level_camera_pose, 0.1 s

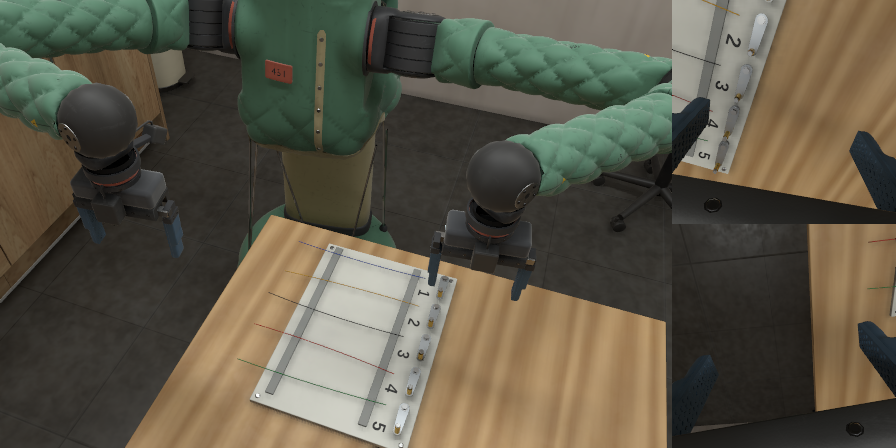R -278 649 601, 0 100 0, 98 0 -22, 110. L 210 707 573, 0 100 0, 98 0 -22, 110. Base. Camera 1679, 1 71 70, 100 -1 0
R430662400500600500598500478110 L552677393500600500598500478110 B500500500

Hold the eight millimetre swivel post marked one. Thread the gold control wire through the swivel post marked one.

R433663401502600501596498474096 L553677394499600502598501482092
